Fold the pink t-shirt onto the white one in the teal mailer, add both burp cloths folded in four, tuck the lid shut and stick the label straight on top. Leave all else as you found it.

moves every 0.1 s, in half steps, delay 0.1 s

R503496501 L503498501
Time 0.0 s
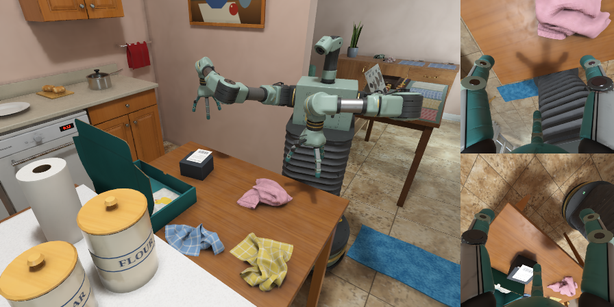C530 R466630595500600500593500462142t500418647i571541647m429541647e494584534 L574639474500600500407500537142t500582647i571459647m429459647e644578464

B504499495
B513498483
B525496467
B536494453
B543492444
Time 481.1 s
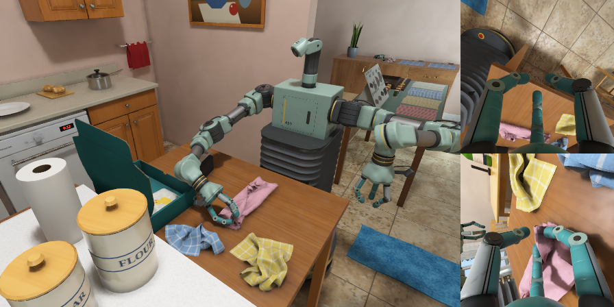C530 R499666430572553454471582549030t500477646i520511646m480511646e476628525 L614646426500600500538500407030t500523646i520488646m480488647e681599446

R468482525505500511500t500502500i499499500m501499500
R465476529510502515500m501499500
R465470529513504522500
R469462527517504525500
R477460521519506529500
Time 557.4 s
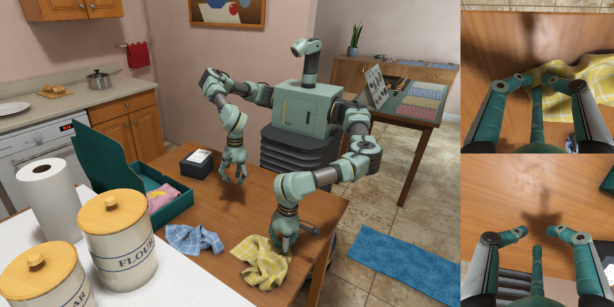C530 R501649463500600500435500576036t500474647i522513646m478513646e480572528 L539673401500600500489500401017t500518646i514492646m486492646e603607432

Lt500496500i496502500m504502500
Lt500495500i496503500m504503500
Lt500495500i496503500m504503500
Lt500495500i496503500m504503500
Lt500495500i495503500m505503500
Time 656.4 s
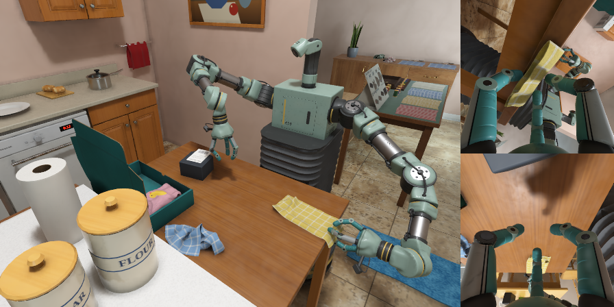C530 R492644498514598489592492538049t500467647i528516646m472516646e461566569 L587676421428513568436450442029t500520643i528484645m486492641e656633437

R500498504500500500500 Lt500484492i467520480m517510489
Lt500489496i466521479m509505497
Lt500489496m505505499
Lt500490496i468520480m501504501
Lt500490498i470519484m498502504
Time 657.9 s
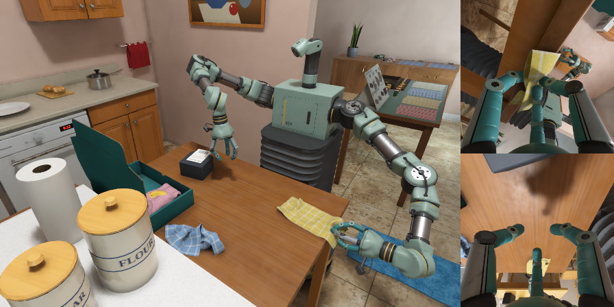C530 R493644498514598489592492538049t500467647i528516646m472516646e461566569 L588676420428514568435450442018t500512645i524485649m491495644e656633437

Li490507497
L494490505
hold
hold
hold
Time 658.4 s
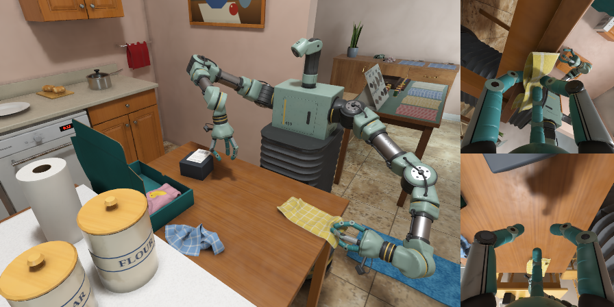C530 R493644498514598489592492538049t500467647i528516646m472516646e461566569 L588676420428514568435450442021t500514646i525485649m488493646e656633437

L493492508m499499500
L495492507t500501500
hold
L497490504i490507497
L501490502501500502500
L504490498500500500500
L505490497
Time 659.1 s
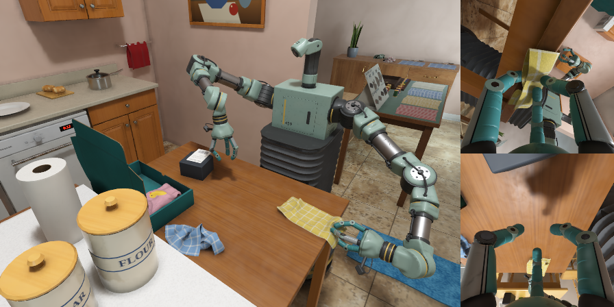C530 R492644498514598489592492538049t500467647i528516646m472516646e461566569 L589675420428514568435450442023t500515646i526484650m487493646e655633437

L507492496
hold
hold
hold
L500498504499500498500
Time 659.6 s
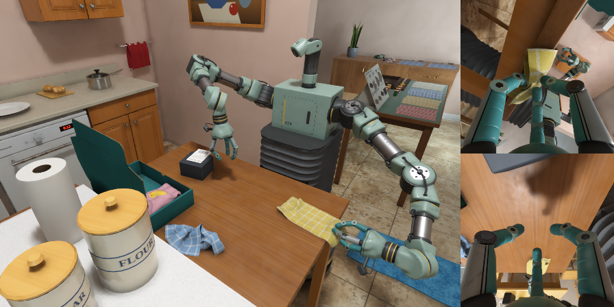C530 R493644498514598489592492538049t500467647i528516646m472516646e461566569 L590674419428513568436450442016t500515646i516491647m487492646e655632437

hold
hold
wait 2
Lt500499500i498501499m501501500
Lt500494498i492504496m507504497
Lt500490495i487507492m513508493
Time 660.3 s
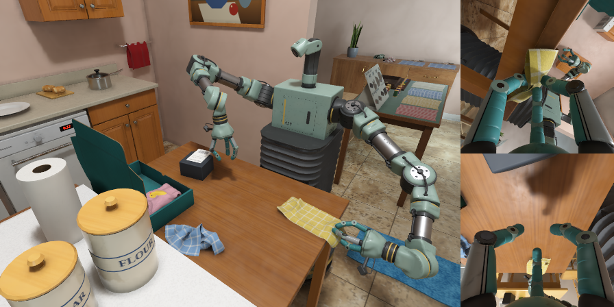C530 R493644498514598489592492538049t500467647i528516646m472516646e461566569 L590675419428514568435451442014t500514646i514492646m488493646e655632437

Lt500488494i485509491m515509491
Lt500490495m513508492
Li487507493
hold
Lt500490495
hold
hold
Lm513508492
hold
Li487508492
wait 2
R497496504 L498488505496500496500
R495496507 L496480506490500489500
R491494509 L492466511482500482500
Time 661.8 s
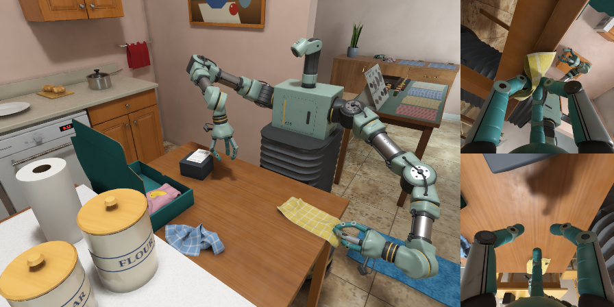C530 R492644498514598489592492538049t500467647i528516646m472516646e461566569 L590675419428515568435451442005t500510645i510494644m492495645e655632437

R490494512 L488458513477500476500
R488494513 L486454516473500473500
R487492513 L486454516472500471500
R486492512 L484456517471500470500
R486492512 L482458518471500470500
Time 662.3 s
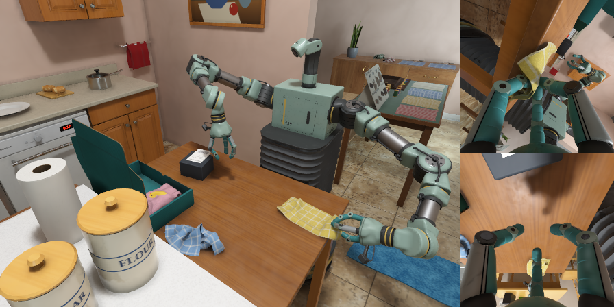C530 R491643500514598489592492538049t500467647i528516646m472516646e461566571 L588668421433536565427453450005t500510645i510494644m492495645e665621438

R487494513 L481458521471500470500
R487494513 L479460521472500471500
R487494513 L479460524472500471500
R488492513 L477462525472502471500
R487492511 L476464528470502472500
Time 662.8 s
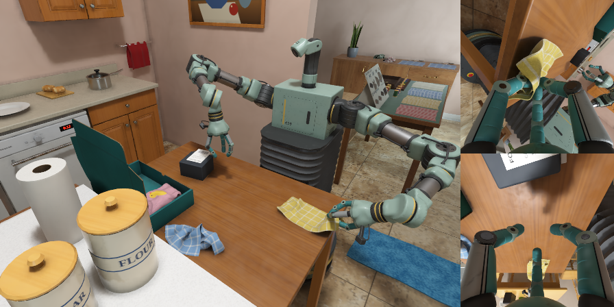C530 R488642502514598489592492538049t500467647i528516646m472516646e460566574 L584661424443561555418461459005t500510645i510494644m492496644e669612439

R487492511 L473468527470502471500
R486492512 L474472529471500470500
R487492513 L474476529471500470500e465460484
R487492513 L474480529472500471500
R488494513 L474484529472502471500
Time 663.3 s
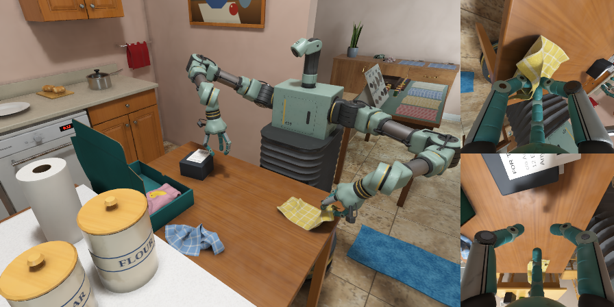C530 R485641504514598489592491538049t500467647i528516646m472516646e460566577 L579656429458581541410471466005t500510645i510494644m492496644e667605437

R488494513 L476490528472502471500
R488494513 L475492526471500470500
R487492511 L475492526470500471500
R487492511 L475492526470500471500
R487492513e496514509 L475492526470500472500
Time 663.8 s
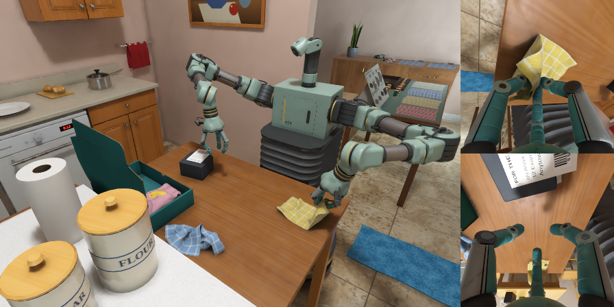C530 R482640506514598489592492538049t500467647i528516646m472516646e459566580 L575654434477595523406484472005t500510645i510494644m492496644e657597434

R488492513e494518510 L476494528472500471500e418454488
R488494513 L474496529471500470500
R488492513 L472496530471500470500
R488492513 L472496530470500471500
R488492513 L471500532470500472500
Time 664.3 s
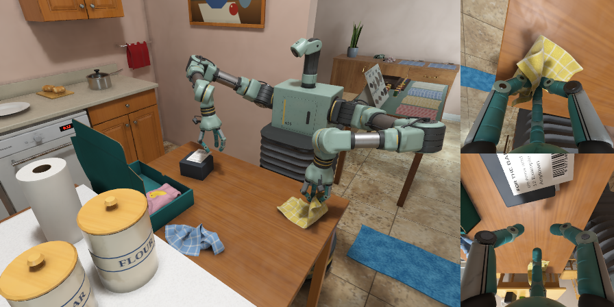C530 R480639508514598489592491538049t500467647i528516646m472516646e458568583 L570654439497600503404498473005t500510645i510494644m492496644e641588431

R487492511 L470506533470500472500
R489492510 L470512533472500471500
R491494509 L472514530476500474500
R493494508 L479512524481500480500
L487506515
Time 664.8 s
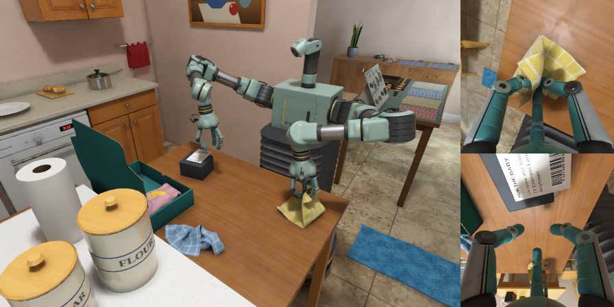C530 R477638510514598489592491538049t500467647i528516646m472516646e458569586 L564656444517597483405512472005t500510645i511494644m492496644e619581433

hold
L502500504497500499500
hold
hold
hold
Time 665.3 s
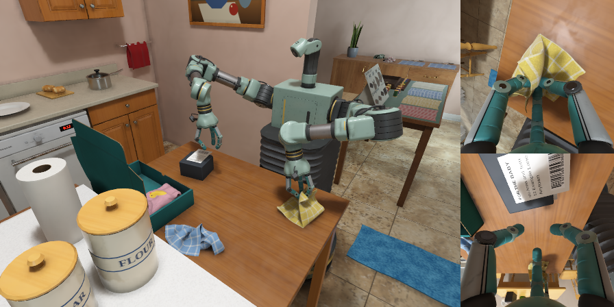C530 R476637511514598489592492538049t500467647i528516646m472516646e458569586 L562657446522595478405515472005t500510645i511494644m492496644e612580434

hold
L499498503498500496500
L496500506493500490500
L494504510486500485500
L488506513481500480500
L487510515478500478500
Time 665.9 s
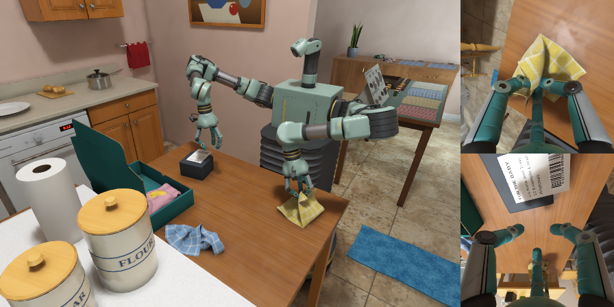C530 R476637510514598489592492538049t500467647i528516646m472516646e458569586 L562657447526593475406518471005t500510645i511494644m492496644e608579435

L486512516475500477500
L488514517474500475500
L487516515474500475500
L488518517476500474500t500489495
L488520517477500476500
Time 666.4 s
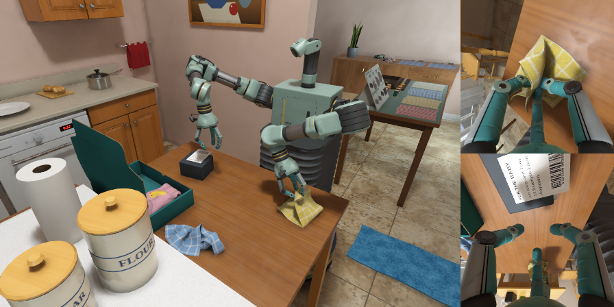C530 R476637511514598489592491538049t500467647i528516646m472516646e458569586 L559660449541582460410528467005t500510645i511494644m492496644e589578442

L487524518477502476500i486508492
L488526517475502477500m513508491
L490526516479502479500t500489494
L493520513483500484500m514508491
L497512508
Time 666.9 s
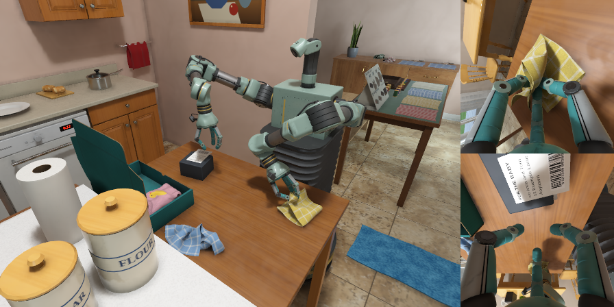C530 R476637511514598489592491538049t500467647i528516646m472516646e458569586 L557665452553566447415537462004t500510645i511494645m492495644e571582453

hold
hold
L503498501
hold
hold
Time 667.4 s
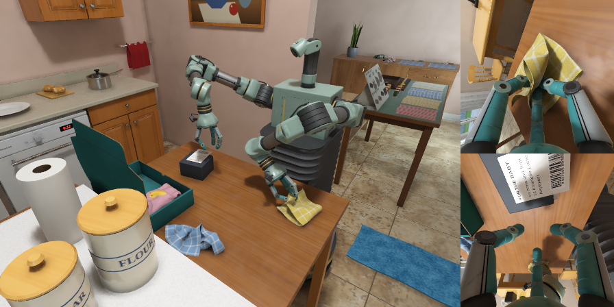C530 R476637511514598489592491538049t500467647i528516646m472516646e458569586 L556666453556561444417539460004t500510645i511494645m492495644e567584456

hold
hold
L505500497
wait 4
Lt500491495i488507492m511507492
Lt500504499i499500498m499500498
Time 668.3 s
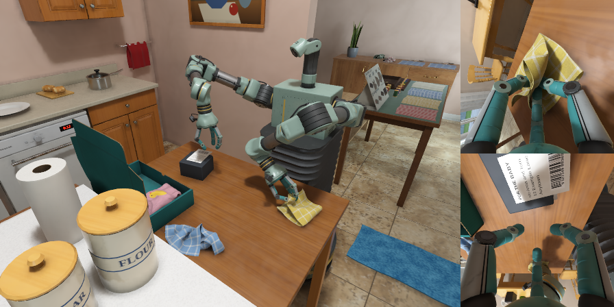C530 R476637511514598489592491538049t500467647i528516646m472516646e458569586 L556667453556562444417539460004t500510645i511494645m492495644e567584455

Lt500519501i514492501m484491501
Lt500525502i520488502m478487503
Lt500521502i519489503m479487503
Lt500510500i511494501m488493501
Lt500503500i504498500
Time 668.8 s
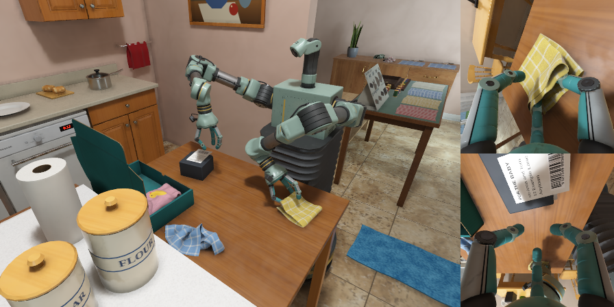C530 R476637511514598489592491538049t500467647i528516646m472516646e458569586 L556667453556562444417539460051t500535647i529483647m472484647e567584455

hold
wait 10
L497498504
L491498509
L481498516
L476496523
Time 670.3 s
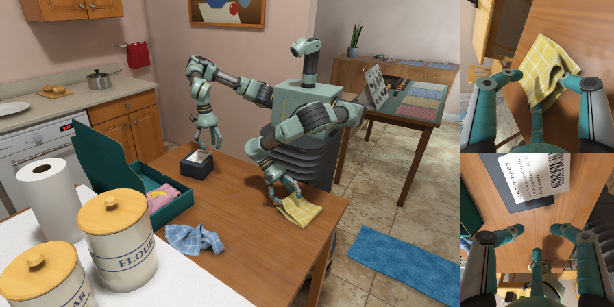C530 R476637511514598489592491538049t500467647i528516646m472516646e458569586 L555667454556561444417539460055t500536647i531482646m469482646e567584456

L471496526
L470494529501500502500
L469494527
L471492528504502503500
L472488525505502506500
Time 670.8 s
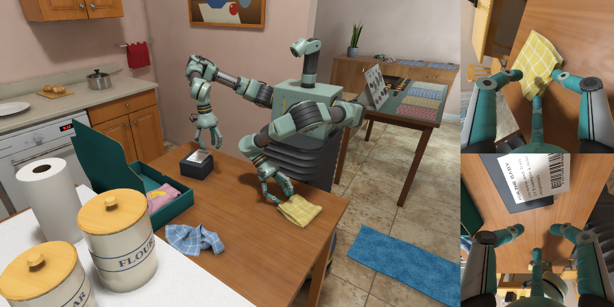C530 R476637511514598489592491538049t500467647i528516646m472516646e458569586 L549666459556562445417539460055t500536647i531482646m469482646e562585461

L472484521509502509500
L479474515513500512500
L484466508513500513500
L491466504513500513500
L495470503510500511500
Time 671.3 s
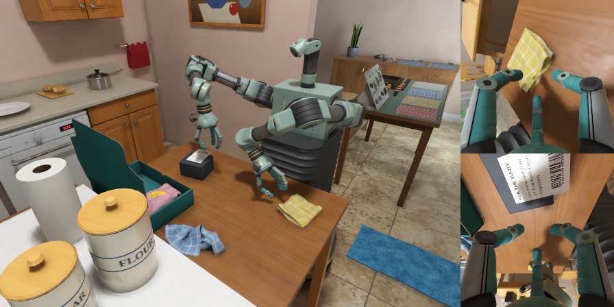C530 R476637511514598489592491538049t500467647i528516646m472516646e458569586 L544662462551569449414536464055t500536647i531482646m469482646e562582461

hold
L501488502
hold
hold
hold
R504498500501494502500t500504500i497498500m503498500 L506484495506502504500
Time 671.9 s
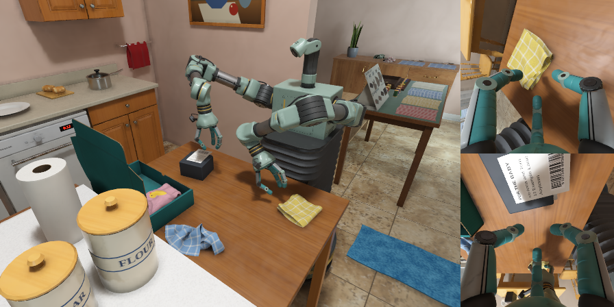C530 R476637511514598489592491538049t500467647i528516646m472516646e458569586 L543659463548573451413534465055t500536647i531482646m469482646e565579459

R506498499499488503500t500505500i496498500m504498500 L510466488512502510500
R512496496500480504500t500505500i496498500 L518444478521504519500e573468450
R517496494498474505500t500505500i496498500m504498500 L524432468527504522500e600464436
R524496490498466505500t500505500i496498500m504498500 L532430462528506524500
R529498486498462505500t500505500i496498500 L539438458527506522500
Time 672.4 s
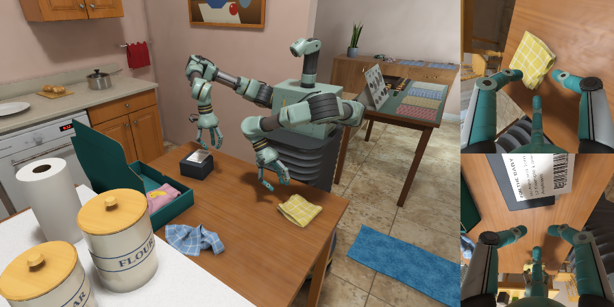C530 R477637510513599490588493547039t500473647i524514646m476514646e459568585 L544652460542581458410531470055t500536647i531482646m469482646e575574453

R535498480499460507500t500505500i496498500m504498500 L547446456523506520500
R543498474497458508500t500505500i496497500m504498500 L555452453522506518500
R551498468497458508500t500505500i496497500m504498500 L563456446520506517500
R559498461497456508500t500505500i496497500m504498500 L569460445520506517500
R565496456499456507500t500505500i496498500m504498500 L575464444520504517500
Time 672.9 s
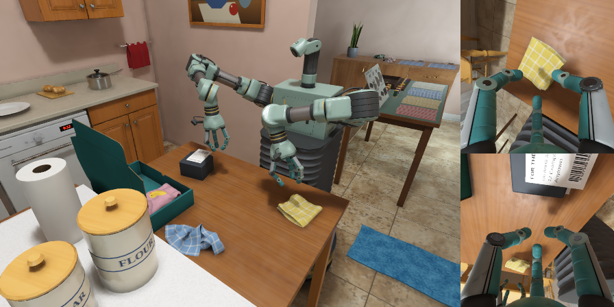C530 R484637506511599492572498570025t500481647i519511647m481511646e460566577 L553642451528592471405522479055t500536647i531482646m469482646e600569442

R569496454499456507500t500505500i496498500m504498500 L577468444520504517500
R570496452499456507500t500505500i496498500m504498500 L576472446519506515500
R570498452499456507500t500505500i496498500m504498500 L572478448517506516500
R572498451498456505500t500503500i495498500m504497500e537486419 L571480449515506513500
R575500449498456505500i496498500m504497500 L570484452513506512500
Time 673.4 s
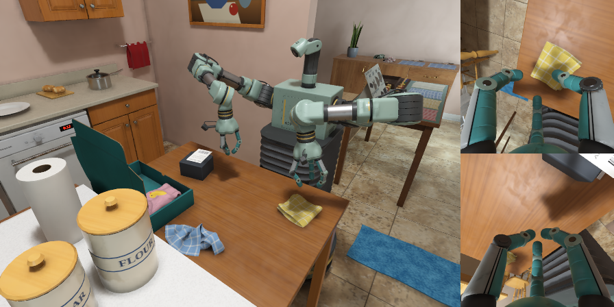C530 R497637496507600495547501588012t500489647i513507647m487508646e465562562 L567636439516597484402513485055t500536647i531482646m469482646e627570436

R578502445500458504500t500502499i498499499m501499499 L570484452509506509500
R580506442500458504500t500506497i493496496m506496496 L570486452508504507500
R586508439500456504500t500499500i499499500m502499500 L570486452507504505500
R587512436500456504500t500498501 L568488453507504505500
R588514436500456504500 L566488453505504506500
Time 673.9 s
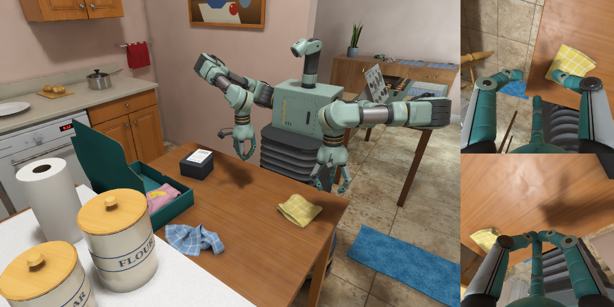C530 R513638484505600497517502598001t500492645i507505645m492505645e474560544 L581633429508599491401507489055t500536647i531482646m469482646e647573437

R588516436500456504500 L565488456505504506500
R588518436500456504500 L564490459505506506500
R588518436500456504500 L563492461507506505500
R587520436500456504500 L563492466507506505500
R588522438500456504500 L563494469507504505500
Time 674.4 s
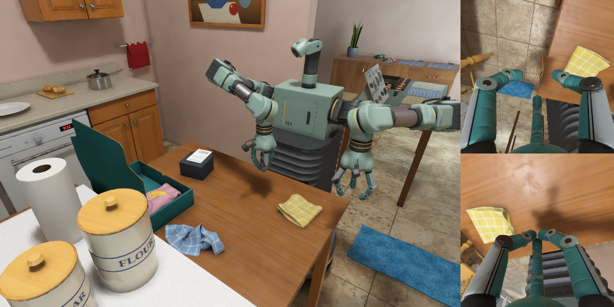C530 R531642470502600499486501599004t500490647i509505647m492505646e489563525 L595632419504600496400503493055t500536647i531482646m469482646e661577440

R587524436500456504500 L564494472505506506500
R588528436499456503500 L565496474504506504500
R592536434498458501500 L568496475501508502500
R594544433500458500500 L568496475500508500500
R591550432500458500500 L566496476500510500500
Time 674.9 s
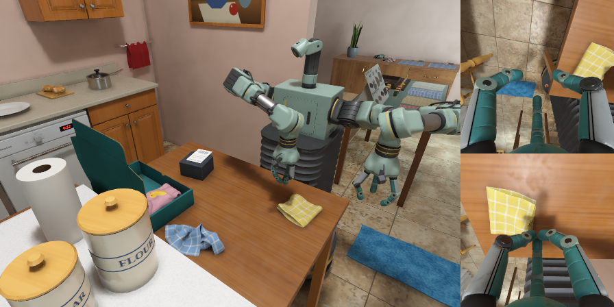C530 R549648456500600500456500590004t500490647i509505647m492505646e507569510 L608631413500600500400500497055t500536647i531482646m469482646e671581444

R588554436500458500500 L563496478500510500500
R575548444497464499500 L554496482500508500500
R560538459497472499500e565572465 L541496488499506498500
R535522476e536556478 L524496495
R515510490497492499500 L509496500499502498500
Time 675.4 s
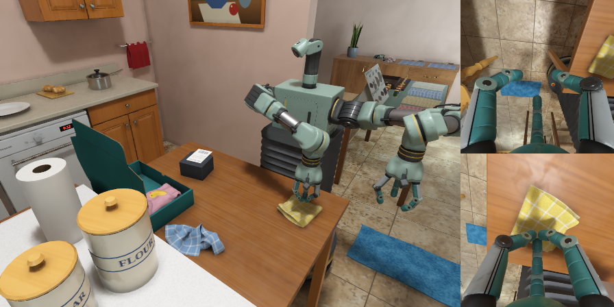C530 R566658443500600501433499575004t500490647i509505647m492505646e526582499 L620631408499600500400499503055t500536647i531482646m469482646e678584447

hold
hold
L502498504
R502498504
hold
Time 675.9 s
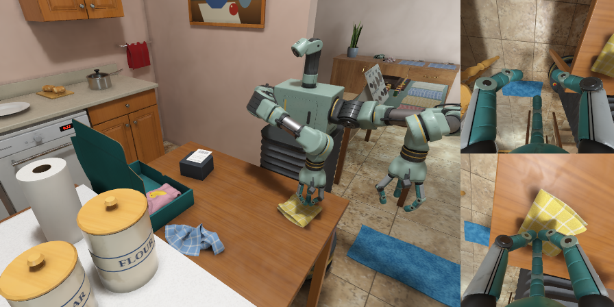C530 R568660441500600500431500572004t500490647i509505647m492505646e527586498 L622631407500600500400500504055t500536647i531482646m469482646e679584447

R500498504
R498498505 L496494506
hold
hold
hold
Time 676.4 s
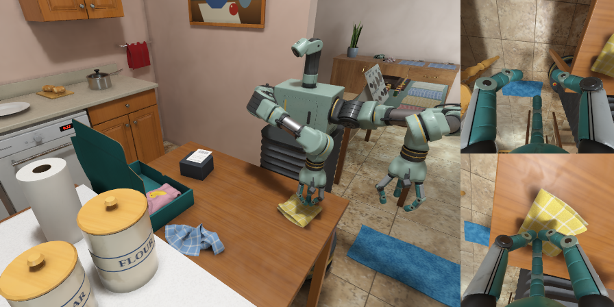C530 R568660441500600500431500572004t500490647i509505647m492505646e527586498 L621631407500600500400500504055t500536647i531482646m469482646e679584447

hold
Rt500489500
Rt500488499
Rt500485500
Rt500482501
Rt500479501
